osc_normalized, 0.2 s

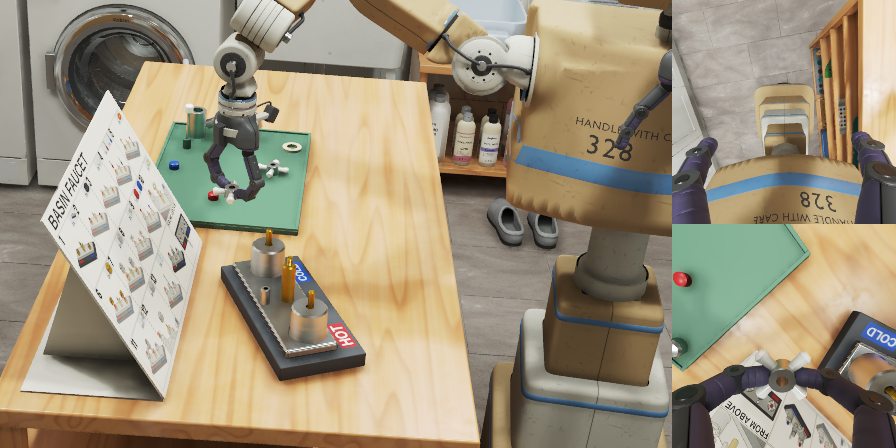R 183 -650 966, 0 -1 -100, 60 80 -1, 18, tips 0 -19 130, 0 16 130. L 284 -8 1186, 0 0 -100, 0 -100 0, 126, tips 0 75 146, 0 -74 147. Base. Camera 1752 -337 1810, -87 -8 -48, -13 99 8

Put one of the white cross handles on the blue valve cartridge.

[0.226, 0.178, 0.074, 0.000, 0.002, 0.216, 0.95, 0.000, 0.000, 0.000, 0.000, 0.000, 0.000, 0.000, 0.000, 0.000, 0.000, 0.000, 0.000, -1.00, 0.000, 0.000, 0.000, 0.000, 0.000, 0.000, 0.000, 0.000, 0.000]
